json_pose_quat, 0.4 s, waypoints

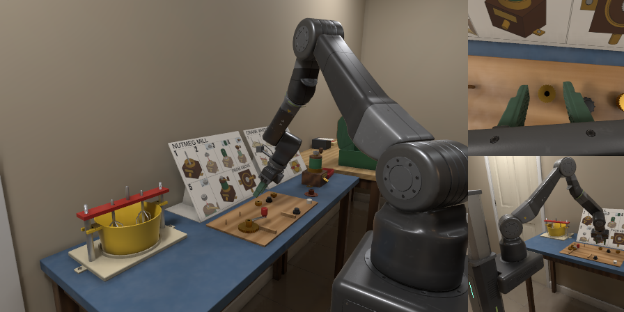R 598 -306 65, 49 9 -86, 18 -98 0, 42. Base. Camera 33 582 434, 60 -77 -21, -79 -61 0
{"arm": {"position": [0.598, -0.306, 0.065], "rotation": [0.025, -0.962, -0.086, -0.259], "gripper": 0.042}, "base": [0.000, 0.000, 0.000]}

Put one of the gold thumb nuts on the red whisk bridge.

{"arm": {"position": [0.598, -0.305, 0.034], "gripper": 0.043}, "base": [0.000, 0.000, -0.001]}
